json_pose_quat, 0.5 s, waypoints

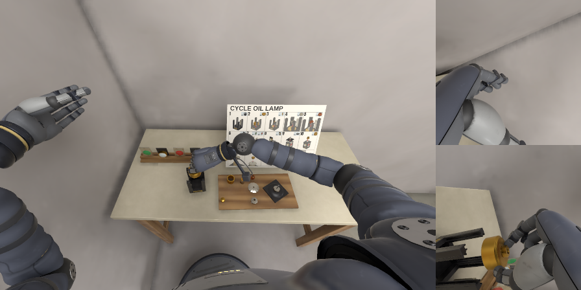R 475 -12 148, 44 36 -82, -33 92 22, 17, tips 15 25 124, 16 69 125, 6 45 63, -10 43 56, -22 42 51. L 509 209 496, 62 -79 2, -74 -57 37, 96, tips 15 12 123, 21 -106 124, 4 -106 125, -13 -107 122, -28 -104 102. Camera 124 -17 708, 61 -14 -78, -22 -97 0
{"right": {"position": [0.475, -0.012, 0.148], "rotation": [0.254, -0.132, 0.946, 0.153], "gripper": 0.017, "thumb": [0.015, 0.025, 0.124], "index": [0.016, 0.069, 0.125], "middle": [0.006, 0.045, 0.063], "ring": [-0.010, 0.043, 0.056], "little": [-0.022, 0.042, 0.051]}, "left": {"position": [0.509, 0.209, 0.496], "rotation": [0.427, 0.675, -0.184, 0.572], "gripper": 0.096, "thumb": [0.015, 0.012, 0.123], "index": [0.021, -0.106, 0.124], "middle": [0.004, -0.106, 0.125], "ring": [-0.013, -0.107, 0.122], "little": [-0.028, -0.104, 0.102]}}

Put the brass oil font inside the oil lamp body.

{"right": {"position": [0.475, -0.011, 0.139], "rotation": [0.254, -0.131, 0.946, 0.153], "gripper": 0.003, "thumb": [0.016, 0.030, 0.123], "index": [0.016, 0.064, 0.124], "middle": [0.006, 0.045, 0.064], "ring": [-0.010, 0.042, 0.057], "little": [-0.021, 0.041, 0.052]}}
